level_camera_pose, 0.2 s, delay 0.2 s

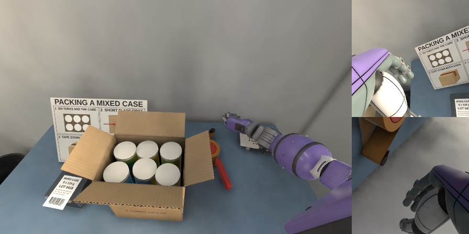R 268 521 583, 17 23 96, -98 9 15, 21, tips 15 29 124, 24 65 126, 6 64 125, -10 40 66. L -443 193 211, 0 100 0, 30 0 -95, 72, tips 15 -3 125, 24 -91 126, 6 -90 125, -10 -40 66. Base. Head -25 42. Camera 675, 0 67 74, 100 0 0
R567630396517523596402509515021t500500500i500500500m500500500r500500500 L389548303500600500530500405072t500500500i500500500m500500500r500500500 B500500500 E500500

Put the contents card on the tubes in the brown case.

R572633392524533591406485530021
